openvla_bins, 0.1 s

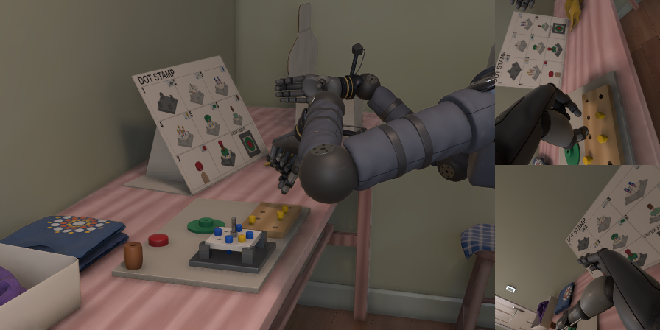R 131 -204 1892, -53 17 -83, -85 -10 52, 96, tips 15 -12 123, 21 106 124, 4 106 125, -13 107 122, -28 104 102. L 79 45 1607, -37 91 18, 18 26 -95, 9, tips 15 -29 124, 15 -64 126, 7 -43 74, -10 -40 66, -21 -39 59. Base. Camera 562, 0 -96 -26

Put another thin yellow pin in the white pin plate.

128 128 128 128 128 128 255 128 128 128 128 128 128 128 128 128 128 128 128 128 128 128 129 134 132 128 128 128 25 128 128 128 128 128 128 128 128 128 128 128 128 128 128 128 128 128 128
